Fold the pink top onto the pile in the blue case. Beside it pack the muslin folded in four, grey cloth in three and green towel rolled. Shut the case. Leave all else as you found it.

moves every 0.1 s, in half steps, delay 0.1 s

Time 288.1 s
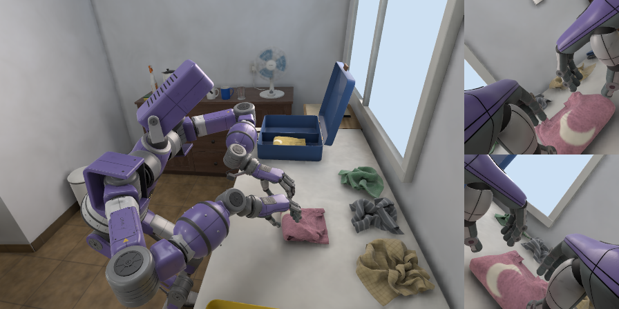C529 R530648408541591512587457527040t515519624i521574625m504574626r487575622e438618339 L532648434539591484417542536040t515481624i521426625m504426625r488425622e505605525

L502500501500500500500
Rt500498500i500502500m500502500r500502500 L500500500t500502500i500498500m500498500r500498500
R494500500501500496500t500492500i500508500m500508500r500508500 L494500498499500496500t500508500i500492500m500492500r500492500
R489502503502500492500t500487500i500513500m500513500r500513500 L488502498498500493500t500513500i500488500m500487500r500488500
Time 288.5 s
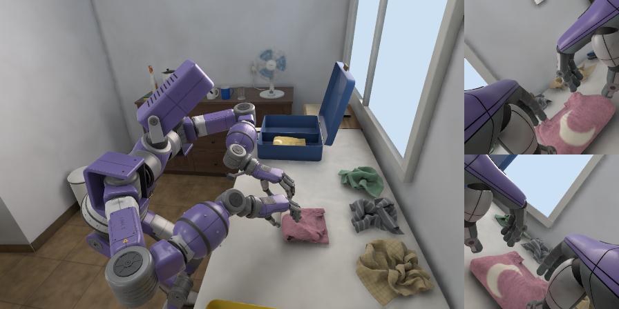C529 R530648408541590513586457527042t515518624i521575625m504576626r487576622e438618339 L532648434539590483417543535042t515482624i521424625m504424625r488424622e505605525

R484506503503502490500 L484506499497500491500i500490500m500490500
R484508503504502489500 L484508499495500488500
R486510504504500487500 L485510500496500486500e503510490
R491510503504500487500 L490512499496500486500
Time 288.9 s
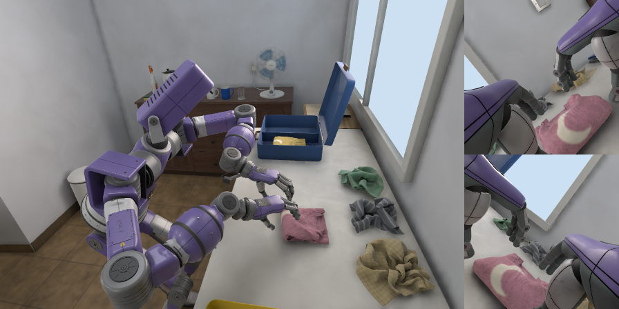C529 R528649408547587514584451525065t515507624i521587625m504587626r487588622e435620338 L529649434545587481420549534065t515493624i521413625m504413625r488413622e505607524

R492514504504500487500 L494512500494500486500
R494514505505500485500 L496514501493500487500
R497516503505500485500 L496516501493500487500
R499518502504500487500 L498518499495500488500
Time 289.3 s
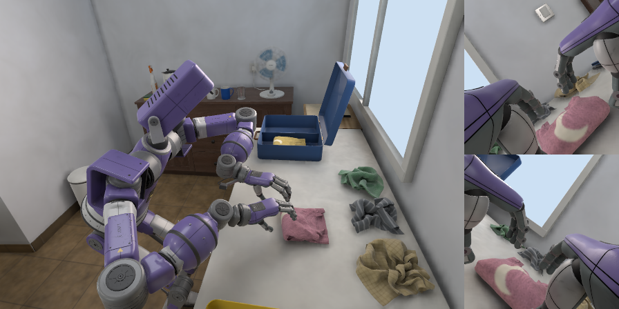C529 R526651409555582517578442523066t515506624i521587625m504587626r487588622e432625338 L528651433553582478425558532066t515494624i521413625m504413625r488413622e506611523

R504524501503500490500 L504524499497500491500
R511528499502500494500 L513528500498500493500
R515524498 L515524500e499510502
R515520500 L515520500e499504502
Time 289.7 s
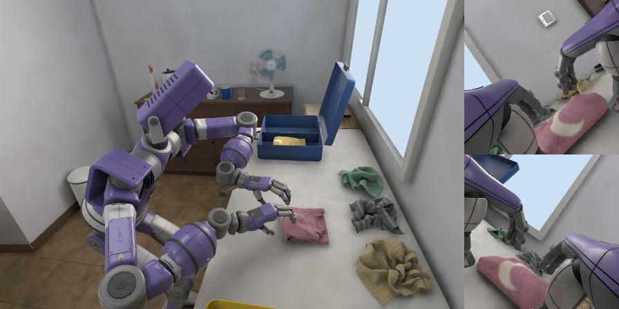C529 R527655409561577518574436522066t515506624i521587625m504587626r487588622e430631338 L529655433559577476429564531066t515494624i521413625m504413625r488413622e506616523

R510510501 L509510499
hold
hold
hold
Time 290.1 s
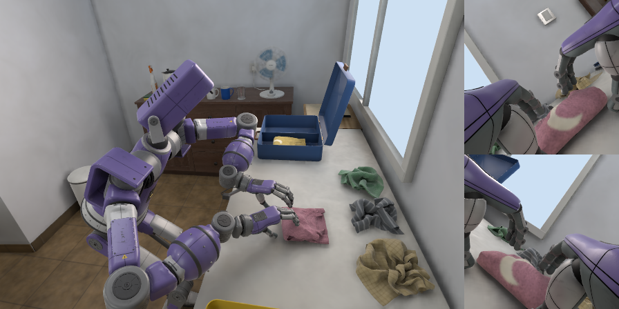C529 R529658410561577519574436522066t515506624i521587625m504587626r487588622e431633339 L531658433559577476430564531066t515494624i521413625m504413625r488413622e506616522

R502500501t500506500i500495500m500495500r500495500 L502498501498500499500t500494500i500505500m500505500r500505500
R506500502499500497500 L506498500
R508502500t500505500i500495500m500495500r500495500 L509502499t500494500i500505500m500505500r500505500
R510504501t500504500i500495500m500495500r500495500 L509504499t500495500i500505500m500505500r500505500
R508504500t500504500i500495500m500494500r500495500 L507504498t500496500i500505500m500505500r500505500
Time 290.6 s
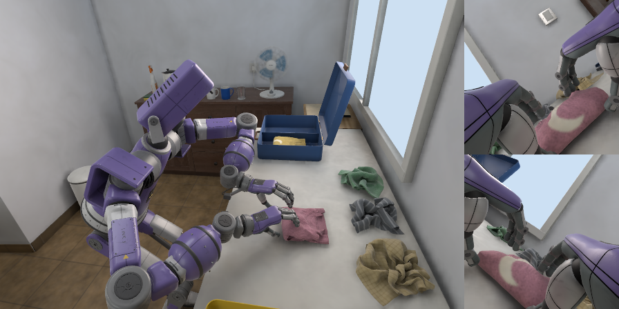C529 R531658410562576518573435522055t515512624i521582625m504582626r487582622e432633340 L532658433559576475430564530054t515488624i521418625m504418625r488418622e506616523

R508504500t500504500i500495500m500494500r500495500 L508504500t500496500i500505500m500505500r500505500
R509504499t500504500i500495500m500494500r500495500 L508504500t500496500i500505500m500505500r500505500
R509504499t500504500i500495500m500494500r500495500 L508506500t500496500i500505500m500505500r500505500
R504504499t500504500i500495500m500494500r500495500 Lt499496500i500505500m500505500r500505500
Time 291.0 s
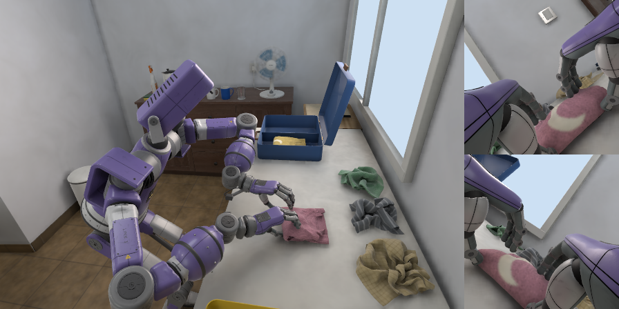C529 R533659410562576518573435522042t515517624i521574625m504573626r487575622e433634340 L534659433559576475430564530041t516482624i521426625m504426625r488426622e506617523

R502504501t500504500i500495500m500494500r500495500 L503504499t499496500i500505500m500505500r500506500
R500504500t500504500i500495500m500494500r500495500 L500504500t500496500i500505500m500505500r500506500
R500506500t500504500i500495500m500494500r500495500 L500506500t500496500i500505500m500505500r500506500
Rt500505500i500495500m500494500r500495500 Lt500496500i500505500m500505500r500506500
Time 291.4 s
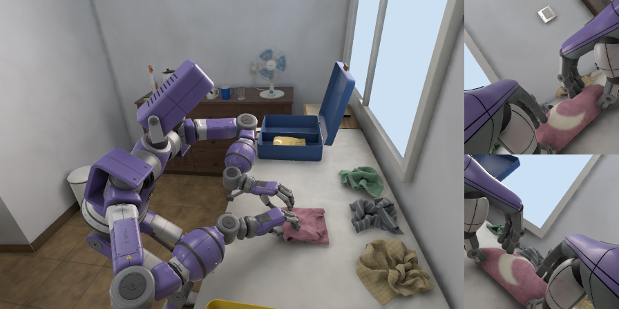C529 R533660410562576518573435522030t515522624i521568625m504566626r487569622e433635341 L534660433559577475430564530030t515477624i521432625m504432626r488433622e506618523

R502504501t500505500i500495500m500494500r500495500 L503504499t500496500i500505500m500506500r500506500
R502504501t500505500i500494500m500494500r500495500 L503504499t500495500i500505500m500506500r500506500
R502506501t499505500i500494500m500494499r500495500 L502504501t500495500i500506500m500506500r500506500
R500506500t499505500i500494500m500493499r500494500 L500504500t500495500i500506500m500506500r500506500
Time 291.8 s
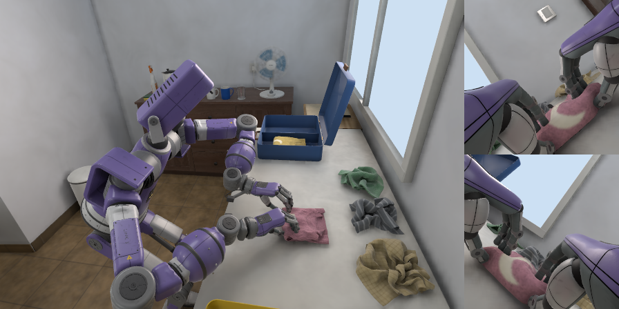C529 R533661410562576518573435523018t515527625i521562626m504559626r487562622e433635341 L534661433559576475430564530018t515472625i521438626m504439626r488441622e506618523

R501506498t500506500i500494500m500494500r500494500 L500504500t500495500i500506500m500506500r500506500
R501506498t500506500i500493500m500494500r500494500 L500506500t500494500i500507500m500506500r500506500
Rt500506499i500493499m500494499r500494500 L502506501t500494499i500507499m500506499r500506500
R502504501t500507500i500492499m500493499r500494500 L502506501t499494500i500508499m500507499r500506499
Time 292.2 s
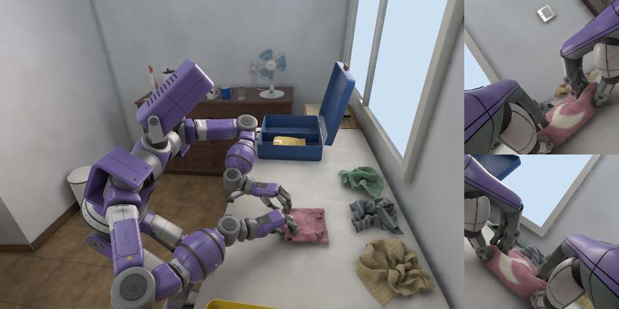C529 R533662410562576518573435522008t515532625i521556626m504554626r487556622e433636341 L534662433559576475430565530009t516468625i521443626m504445626r488447622e505619523

R502506501t499507500i500492499m500493499r500494500 Lt499493499i500508498m500506499r500505499
Rt499503499i500492498r500494499 L500506500i500508498m500506500
R503506499t501519494i499488496m501492496 L502506501t500489497i499508497m501504498
R503508499t503533487i497481492m502488494 L502508501t502475491i498516494m501508495
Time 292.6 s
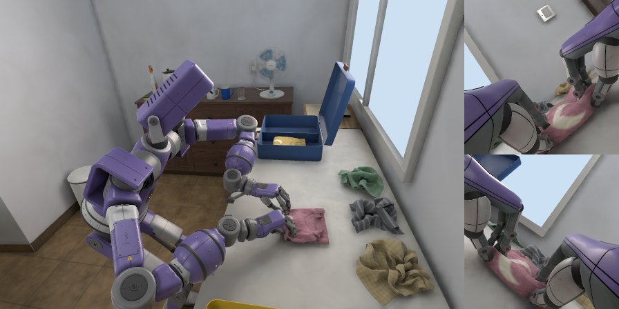C529 R533662410562576518573435523003t516532626i522551626m503550627r487548622e433636341 L534662433560576475430565530004t516467625i522447626m504449627r488453621e505619523

R503508499t505542479i497476488m502486492e503496499 L502508501499500502500t504463483i497523490m501512493e501496498
Lt504460480i496525488m501513493
R501506498t504541479 Li496525488
hold
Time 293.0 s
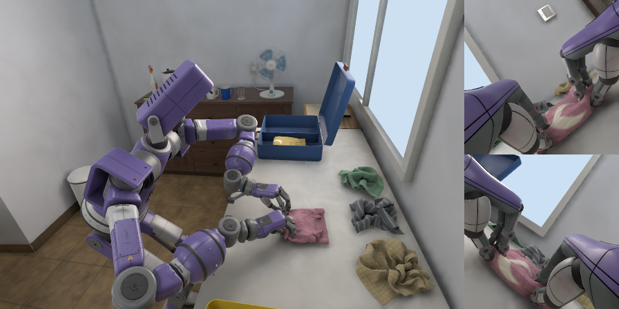C529 R533663410562576518573435523002t515534625i521551626m504550627r487547621e434636341 L534663433559576474430565529002t515465625i521448626m504449626r488453621e506619523

Lm502514492
hold
hold
Lt505460480m504514493
